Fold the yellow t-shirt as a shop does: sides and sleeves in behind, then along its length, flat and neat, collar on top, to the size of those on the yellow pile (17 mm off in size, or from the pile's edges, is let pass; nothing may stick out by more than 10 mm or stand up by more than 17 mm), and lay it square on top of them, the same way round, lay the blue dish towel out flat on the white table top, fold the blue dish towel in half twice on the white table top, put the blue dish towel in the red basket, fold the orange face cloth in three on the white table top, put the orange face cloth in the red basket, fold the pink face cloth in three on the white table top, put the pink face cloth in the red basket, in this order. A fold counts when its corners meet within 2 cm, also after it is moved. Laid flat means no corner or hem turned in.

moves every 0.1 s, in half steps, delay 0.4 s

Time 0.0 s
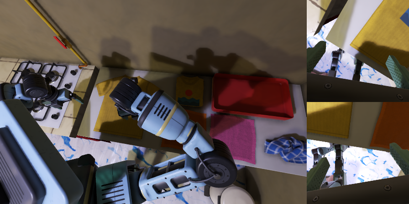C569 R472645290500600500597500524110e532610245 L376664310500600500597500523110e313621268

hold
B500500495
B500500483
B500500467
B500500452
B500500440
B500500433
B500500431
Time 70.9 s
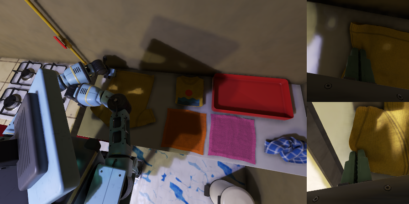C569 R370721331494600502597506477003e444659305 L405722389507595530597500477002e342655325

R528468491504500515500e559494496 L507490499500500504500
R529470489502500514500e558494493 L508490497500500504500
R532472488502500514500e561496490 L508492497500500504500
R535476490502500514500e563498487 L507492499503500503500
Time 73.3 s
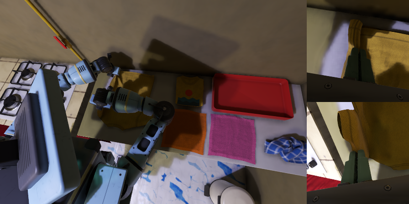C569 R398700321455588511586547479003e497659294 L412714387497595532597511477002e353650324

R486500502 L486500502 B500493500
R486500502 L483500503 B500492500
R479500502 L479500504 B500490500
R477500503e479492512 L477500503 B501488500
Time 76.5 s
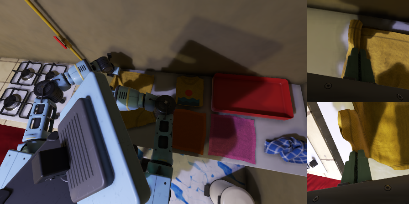C569 R398700322454588511586547479003e498658300 L412714388497595532597511477002e355647322

hold
hold
hold
R502500501
R510502498501500503500 L504500500502500505500
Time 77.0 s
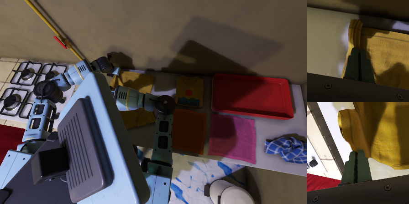C569 R398700322454588511586547479003e498658300 L412714387497595532597511477002e355647321

R520504494502500505500 L510500498504500511500
R535506491500500509500 L517500497503500517500
R542506490501500512500 L521498496504500521500
R546508490501500512500 L523500497505500522500
R544512489502498510500 L521500496507500523500
R541516492504498511500 L520502496507500523500
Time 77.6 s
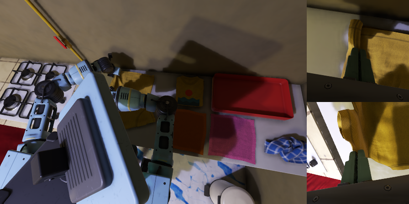C569 R399700321453588512585548479003e501659300 L412714387495594533596513477002e357646322

R537518490503500512500 L519504497505500522500
R537520490503500512500e554520472 L517508497505500522500
R537522490503500512500 L517508497505500522500
R535526490501500513500 L517508497505500522500
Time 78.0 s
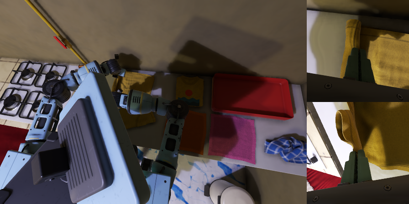C569 R410702319446583513581556480003e514664296 L417714386479591537593530478002e368646322

R534528489501500513500 L517510497505500522500
R533530491503500512500 L516512494506502520500
R533532491504500511500 L515510496504500520500
R530536492502500510500 L514512498505500518500
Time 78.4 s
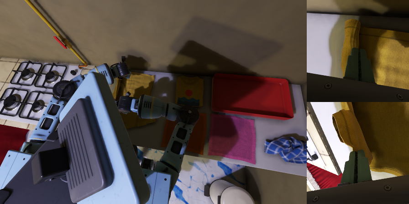C569 R418706317439578515575563482003e526669290 L421715386464584540586546480002e380648321

R527534493502500510500 L515514496504500515500
R522528495501500507500 L512510497503500512500
R515520496502500505500 L508506497501500507500
R508510497
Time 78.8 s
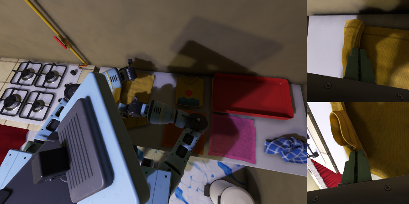C569 R425713315432571516569570483003e535675281 L424718385452576543578560481002e392652317

R503504499
hold
hold
hold
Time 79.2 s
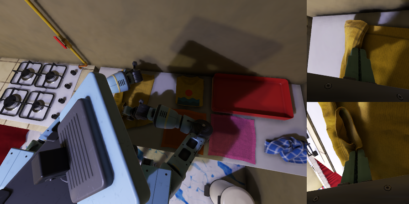C569 R430719313428567517565574484003e540679275 L427720384445571545572567483002e400657313

R496500500500500500518 L502500501500500500518
R493502501 L504500500
R495502502
R497500501
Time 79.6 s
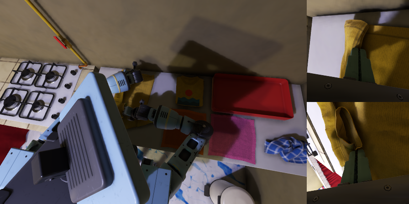C569 R430720313428567518565574485003e541679274 L427720384446571545572567483002e400657313

hold
hold
hold
hold
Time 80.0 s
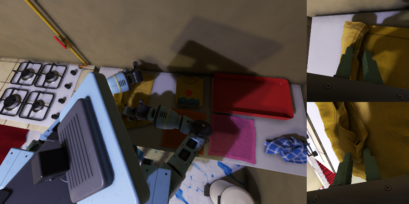C569 R429720314428567518565574484021e540679275 L427720384445571545572567483020e401657313

R515486496498500499508e514482498 L511488496500500500508
R532472492498500495500 L519476491499500497500
R553460495499502488500 L518464484496500489500
R564456498499502482500 L506458481493498481500e455448528
R571454503501504474500 L489452482490496478500e431440530
R572456506501504470500 L476454480487496475500e416446530
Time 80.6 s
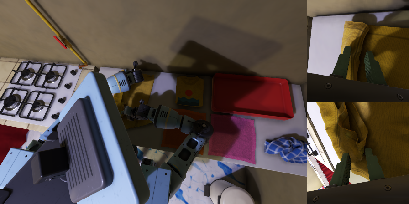C569 R431718313428567517566574484029e541678275 L429718384446571545573566482028e401657313

R573460509500504467500 L470456480486496472500
R573462513500504467500 L466458478486496472500
R573466522500506467500 L462460472484496473500
R576472532502506466500e507448503 L458462466483496475500
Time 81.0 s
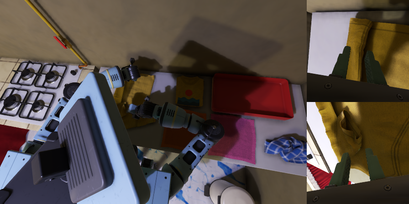C569 R445708313440577519576563482029e548668273 L429709379455580540581555480028e393647317

R576480541501504468500 L455466460482496477500
R575486547501502470500 L453472453481496478500
R572492554502502470500 L451476447482498481500
R570496560503502473500 L452478446483498484500e415488484
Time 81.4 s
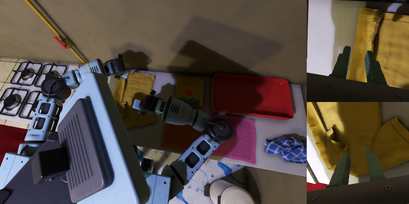C569 R461700316461590521588543479029e552656272 L421700374472591530591535478028e372639322

R568502564503502475500 L453480444482498485500
R565504565502502477500 L454484442482498485500
R563510564502502477500 L452490441482498487500
R561504565504502477500 L455484445483498488500
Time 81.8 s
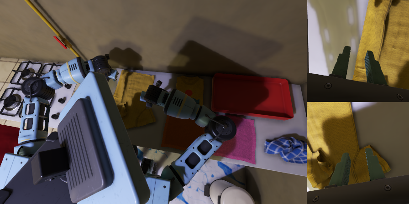C569 R475697325479595522594526478029e552649273 L413694365485597519595520476028e352636321

R549504551504502482500 L466488454486498492500
R533502535503500488500 L477492468492498494500
R517500516501500494500 L489496486
L495500496498500499500
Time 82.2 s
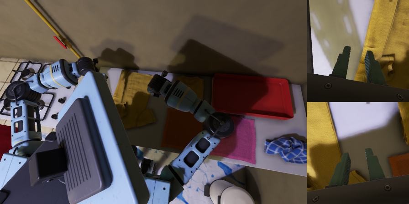C569 R491698341498597524597507477029e550645276 L401690351496600506597505476028e335635316

hold
R500500500 L500500500
L501500498499500502494
L507510484
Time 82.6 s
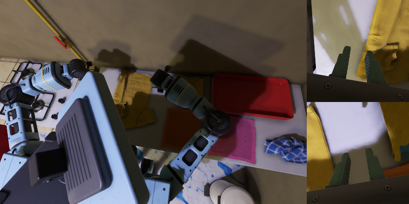C569 R497698347506597525597500477029e548645278 L397688345500600501597500477028e327636313

L513522466500500500500
L519534447500500500494
L525542435
L528546427500500500494
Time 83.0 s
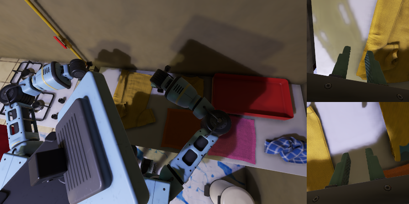C569 R497698347506597525597500477029e548645278 L397689345500600500597500477022e327636313

L528546427
L528546429498500499497e516518507
L527544431e520516509
L521534444501500498497
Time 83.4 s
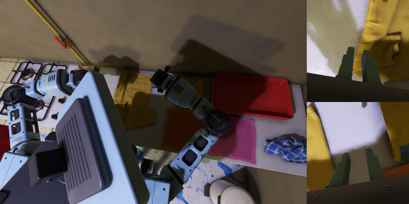C569 R497698347506597525597500477029e548645278 L401697333499600500597501477010e327639313

L514524460
L508512482
hold
L500500500
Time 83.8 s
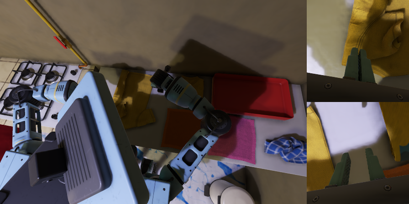C569 R497698347506597525597500477029e548645278 L407705319499600500597500477002e330643314

hold
L500500500
L504504506
L508510510
L513516515
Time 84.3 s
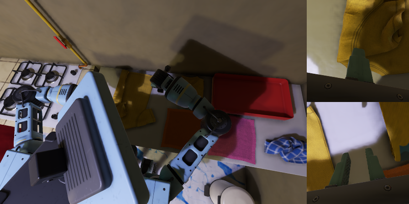C569 R497698347506597525597500477029e548645278 L409709314500600500597500477000e332645315

L517520516
L519522517
L519522517
L519522517
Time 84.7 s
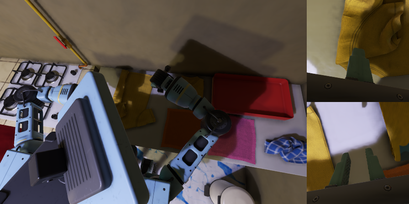C569 R497698347506597525597500477029e548645278 L409709315500600500597500477000e333646315

L519522515500500500500
L518524513
L518526508
L518524504
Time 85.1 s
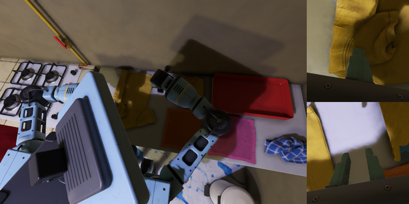C569 R497698347506597525597500477029e548645278 L414715319500600500597500477000e337649317

L521522498
L526516492e524504506
L529510489
L531504490
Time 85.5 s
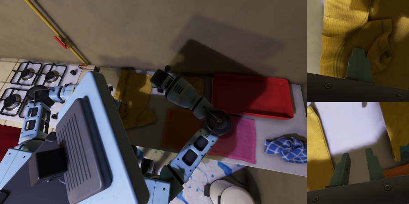C569 R497698347506597525597500477029e548645278 L418720322500600500597500477000e341652318

L532502488
L530500487
L530500487
L531502485
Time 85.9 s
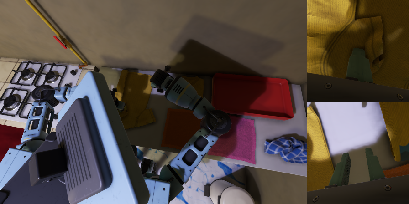C569 R497698347506597525597500477029e548645278 L423723320500600500597500477000e347653319

L531502485
L531502485
L531500485
L530498487
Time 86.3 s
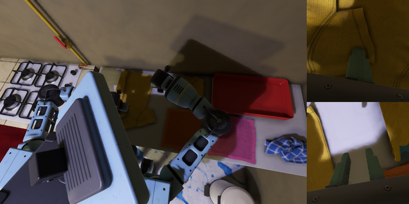C569 R497698347506597525597500477029e548645278 L430723317500600500597500477000e353655320

L528496486e530494502
L527490484
L525486483
L518480484
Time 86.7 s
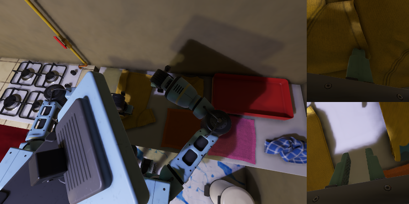C569 R497698347506597525597500477029e548645278 L437723314500600500597500477000e360656321

L511474485
L508470486
L508470486
L505478489
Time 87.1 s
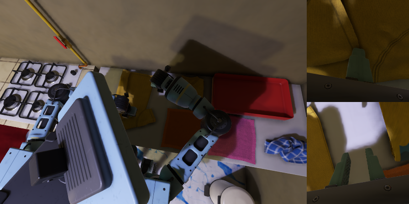C569 R497698347506597525597500477029e548645278 L442722311500600500597500477000e366655321

L503486493
L502492496
hold
hold
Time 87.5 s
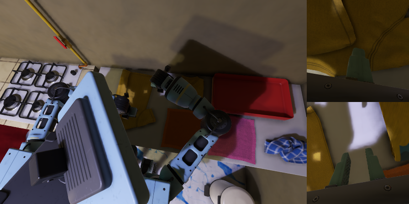C569 R497698347506597525597500477029e548645278 L444715308500600500597500477000e368652321

hold
R491504511 L510500498500500500532
R481508522503500499500 L520498496
R472514533 L529498493
R467516540503500499500 L535498491
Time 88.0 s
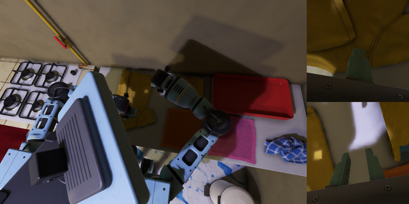C569 R497698347506597525597500477029e548645278 L444714307500600500597500477000e369651321

R463518543504500500500 L539498491
R463518543504500500500 L539498491e540494494
R461520542 L540498489
R461520542503500499500 L543498488
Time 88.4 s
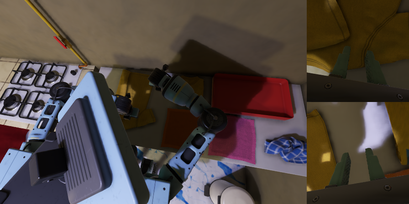C569 R494700351506596526597500477029e544646282 L448713306500600500597500477032e373652321

R463524538504500500500 L548500486
R465526535 L551500484
R467528529 L554502483
R470530524 L554504483
